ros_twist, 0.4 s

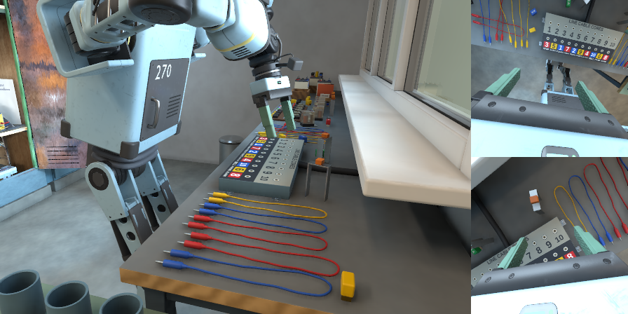R 465 -178 164, 32 -13 -94, -33 -94 1, 93. L 328 172 412, 2 -1 -100, -3 -100 0, 110. Base. Camera 558 -946 347, -25 92 -32, 96 26 2

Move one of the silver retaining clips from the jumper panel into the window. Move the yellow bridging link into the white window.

right_twist: {linear: {x: 0.095, y: -0.001, z: -0.064}, angular: {x: 0.00, y: 0.01, z: -0.01}}
right_gripper: {position: 0.041}
left_twist: {linear: {x: 0.031, y: 0.081, z: -0.196}, angular: {x: -0.13, y: -0.21, z: -0.57}}
left_gripper: {position: 0.058}
cmd_vel: {linear: {x: 0.000, y: 0.000}, angular: {z: 0.000}}
